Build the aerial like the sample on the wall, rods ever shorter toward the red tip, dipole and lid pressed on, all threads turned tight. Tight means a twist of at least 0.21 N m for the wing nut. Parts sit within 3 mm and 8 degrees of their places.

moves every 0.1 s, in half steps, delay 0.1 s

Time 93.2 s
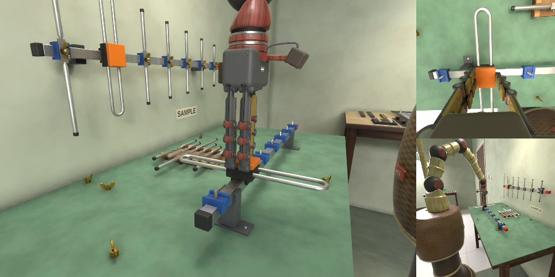C516 R514536350500600500550500587043e585389356

R514522503
R515528504500500498500
R518530503
hold
R515524504
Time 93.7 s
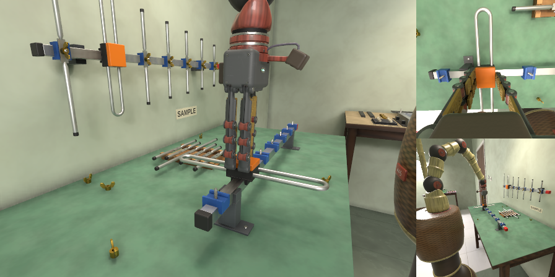C516 R514537350499600500549501587043e585389356

R514518503
R512508503
R508498502
R508492502
R506488501
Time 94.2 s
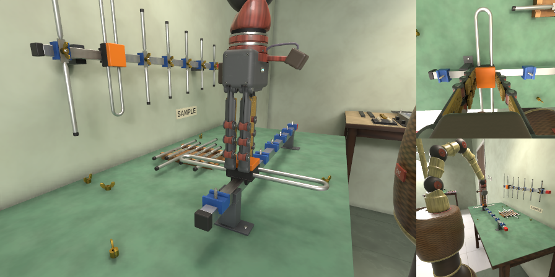C516 R514537350500600500549500587043e585389356

hold
hold
hold
R504496501500500500500
hold
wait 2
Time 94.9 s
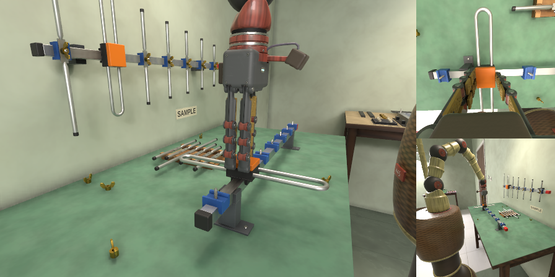C516 R514537350499600500549500587043e585389356

R502498500
hold
hold
hold
R502498500500500500511
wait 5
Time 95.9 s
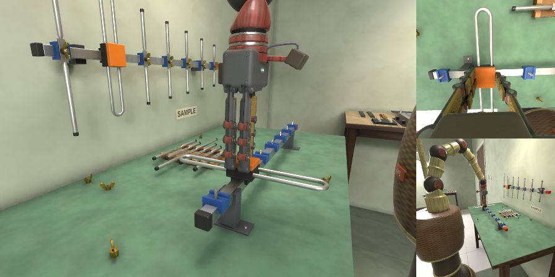C516 R514537350500600500549500587043e585389356

hold
hold
R503492503
R505478503
R505466505500498500500
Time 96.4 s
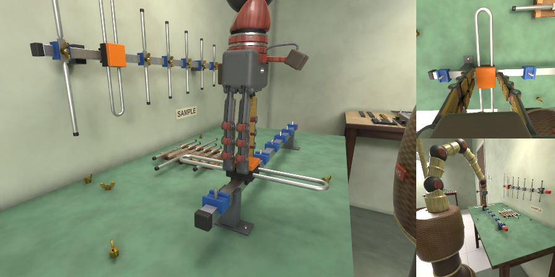C516 R514537350500600500549500587054e585389356

R501466519500488500500
R499474537500474498500
R493484566500452498500
R486494594500432500464
R485498614500420500500
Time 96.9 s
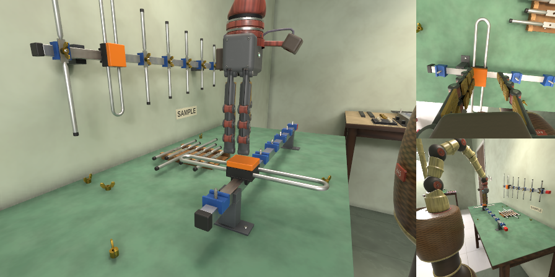C516 R513530358500600500531500595054e587386360

R485498624502412500500
R484502626501408502500
R483508624501408502500
R483524622502412500500
R485540616504416501500
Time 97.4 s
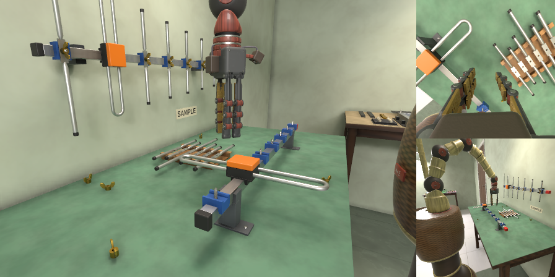C516 R508532390500600499454501589043e584390376

R488556596503430503500
R492560570501448502500
R496554538502470500500
R500542516504486501500
R501526504
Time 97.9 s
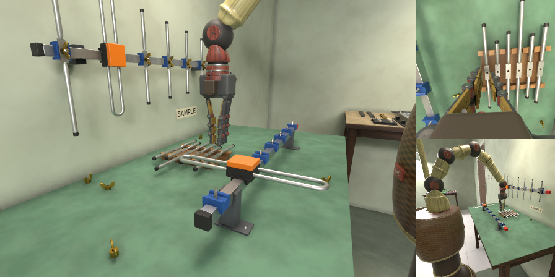C516 R505546412501600499414501551018e576402389

R504512499
R502500500500500502500
R502498500
hold
hold
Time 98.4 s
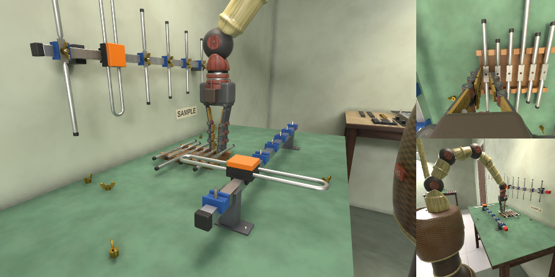C516 R505550412500600500413500549018e575404389

R502498500
R503502503
R503510503
R503514503
R502516500
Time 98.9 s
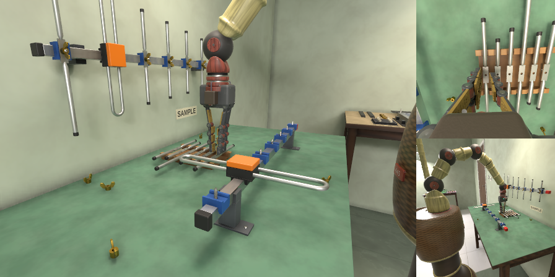C516 R505552413500600500413500549018e574405390

R502516500
R502510500
R502504500
hold
hold
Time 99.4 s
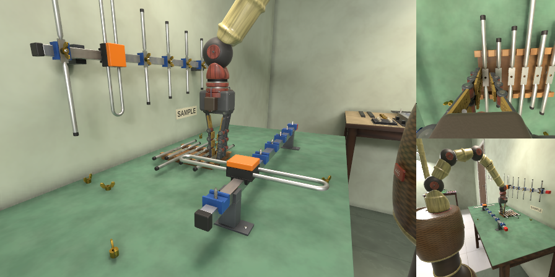C516 R505555413500600500413500549018e572408390

R502496500500500500492
hold
hold
hold
R504496501
hold
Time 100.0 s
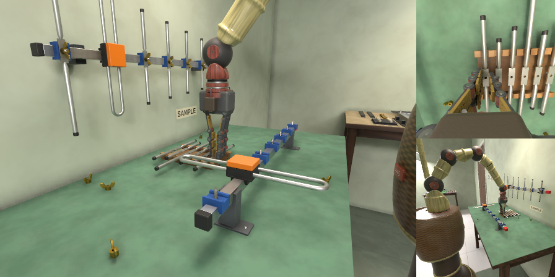C516 R504555412500600500413500549014e572408390

R504496501500500500495
R502496500
hold
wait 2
R504490501
R504478501
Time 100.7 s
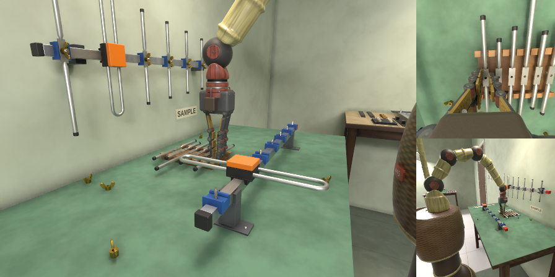C516 R505555412500600500413500549013e572408390

R504450499500504502500
R506426493500510502500
R517412475500528500500
R530416456500550498500
R541438436500574498500
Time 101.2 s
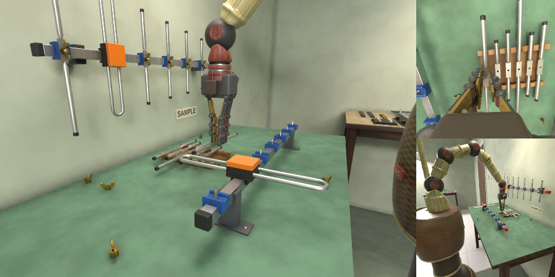C516 R506542410499600500418499558013e579398387

R549464422498590500500
R552486416496598499500
R553494414496602499500
R555498415498602500500
R552498418498596500500
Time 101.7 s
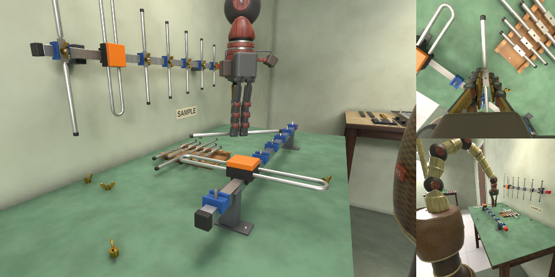C516 R518533390499600501485499599013e589386376

R544500433498580500500
R533502451498560500500
R519506474498536500500
R508506492498516500500
R504502499
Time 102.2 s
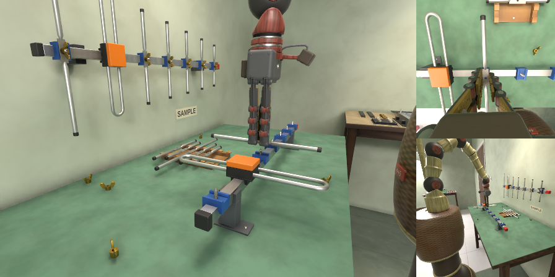C516 R527534374500600501548499588013e594383368

hold
hold
hold
hold
hold
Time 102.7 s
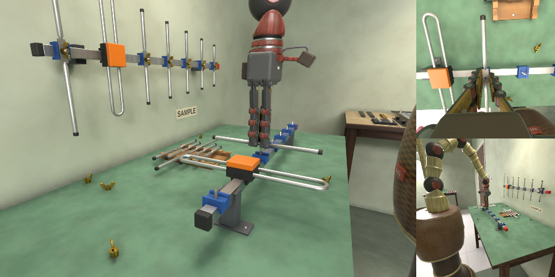C516 R528535374500600501549500587013e594383368

R502498499
R504502499
R504504499
R504506499
R502508500
R502510500
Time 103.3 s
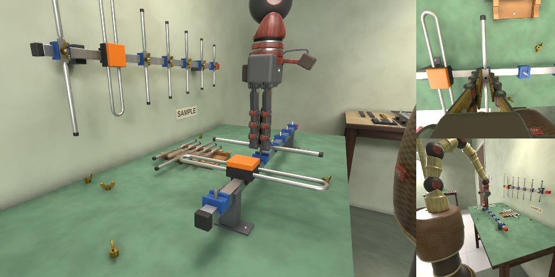C516 R528536373500600501549499587013e593384368

R502508500
R502510500
R502512500
hold
R502498500
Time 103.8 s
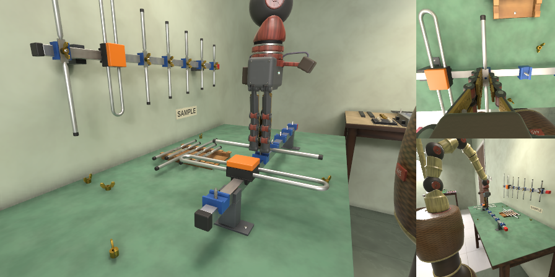C516 R528537374500600501549500587013e592385368

hold
hold
hold
hold
hold
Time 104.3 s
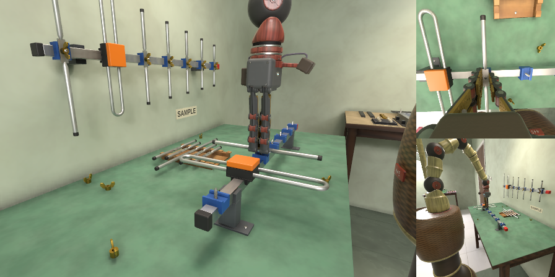C516 R527537373500600501549499587013e592384368

hold
hold
R501498502
R501500502
hold
R504498501
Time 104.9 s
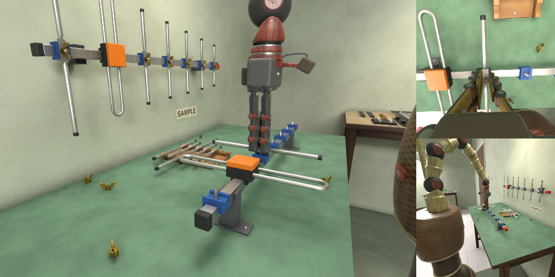C516 R528538374500600501549499587013e592385368

hold
R501496502
hold
R502496500
R502498499
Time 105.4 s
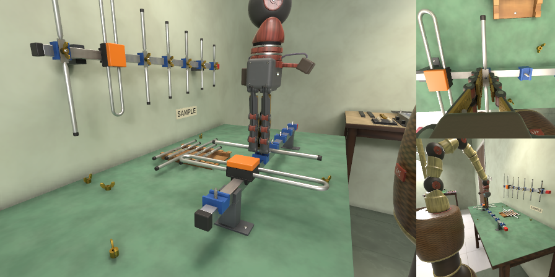C516 R527538374500600500549500587013e592385368

R504498499
hold
R504496501
hold
R504500501
R504502501
R502504500
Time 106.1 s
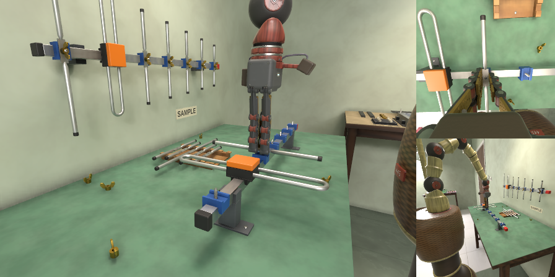C516 R528538374500600501549500587013e592385368

R502502500
hold
hold
R504496501500500502510
R504496501500500502507
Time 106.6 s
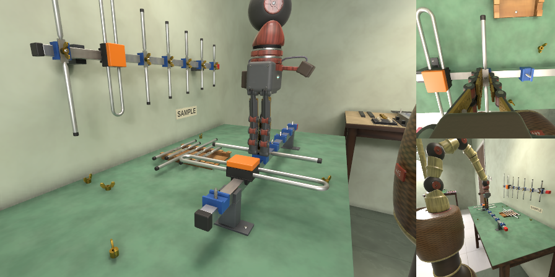C516 R528539374500600501549500587013e591385368

hold
hold
R502496500
R502490500
R500478502
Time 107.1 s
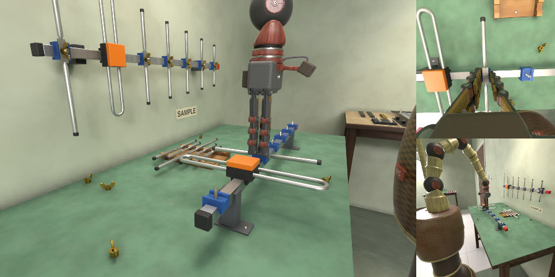C516 R528539374499600500549500587020e591385368

R494460500502502500500
R482448499503506503500
R451458498511512507500
R422478497518518511500
R394492494523522516500
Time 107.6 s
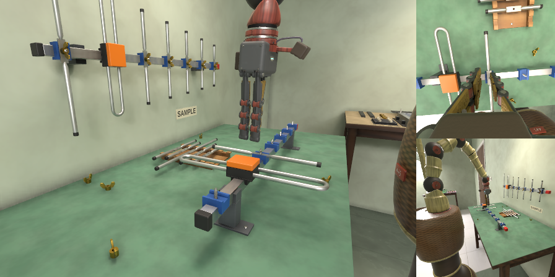C516 R520530373496600506555497584020e594382366

R380494494526524521500
R376496493525526523500
R374496492525526525500
R373498494526526527500
R373506494526524529500
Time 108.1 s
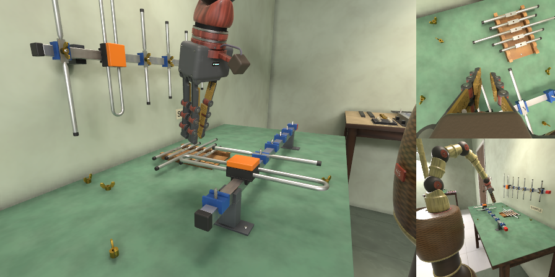C516 R487530372483594531573491567020e581393357

R373518494523524531500
R373530494523522533500
R380540494521520532500
R390544493519518532500
R412546496516514527500
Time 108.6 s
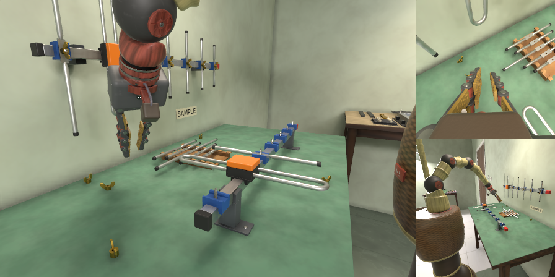C516 R454537370470579553587500549020e563419348

R435546498511510521500
R450538502507504514500
R456528503504500509500
R453516507
R445506506
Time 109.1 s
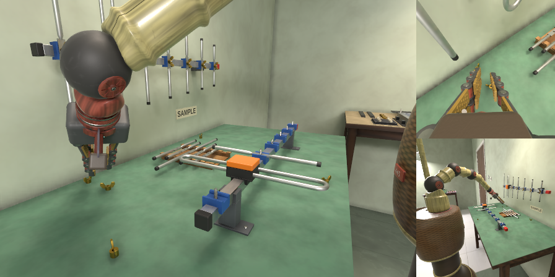C516 R437548369465570562590508543020e553445343

R455502507
R478506505
R496502501
hold
hold
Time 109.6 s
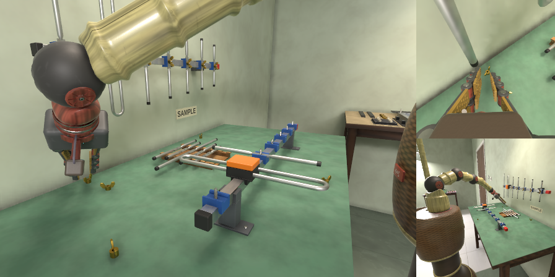C516 R428550370464570561590508543020e549457344

R506496501500500500500
hold
R503496503
R502500507
R499504512
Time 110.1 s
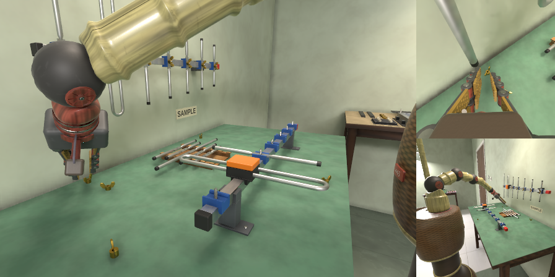C516 R428550370464570561590508543020e549458344

R495516521
R489524528500498500480
R491524529
R495514519
R500502508
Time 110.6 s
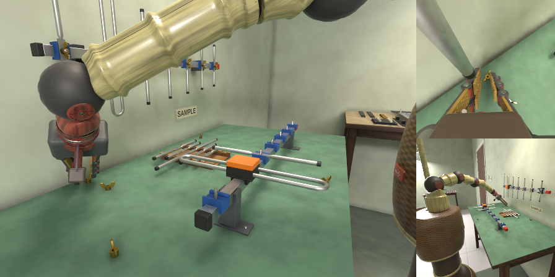C516 R425556376464571561590507544020e547465347

hold
hold
hold
hold
R506496501
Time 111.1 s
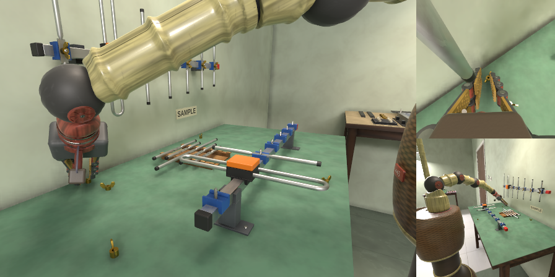C516 R424556376464570561589508544015e547467347

hold
hold
R508492500
R509490496
R521488481
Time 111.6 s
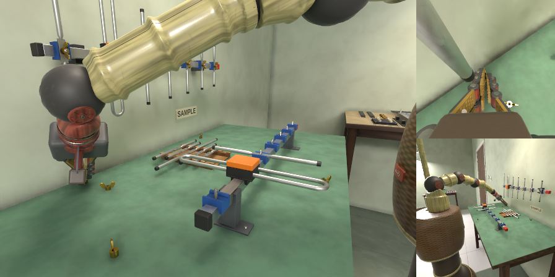C516 R425556376464570561589508544001e547467347

R535488461
R543488447
R548494442500502500500
R548498442
R548498442
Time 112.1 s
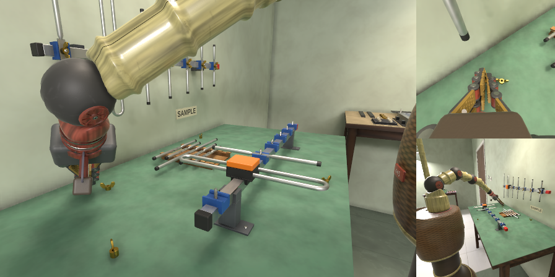C516 R433555364463570561589508544001e550457341

R546494442
R546494442
R543496447
R537498454
R523500473
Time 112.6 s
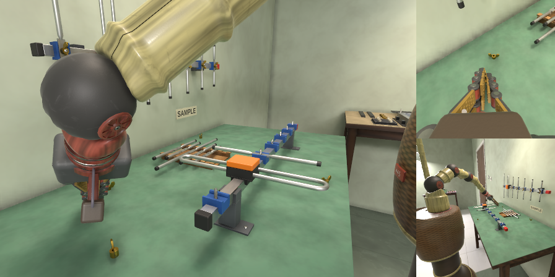C516 R444555348463570561590508544001e555450332

R511500488
R506502500
R503500503500500500514
hold
hold
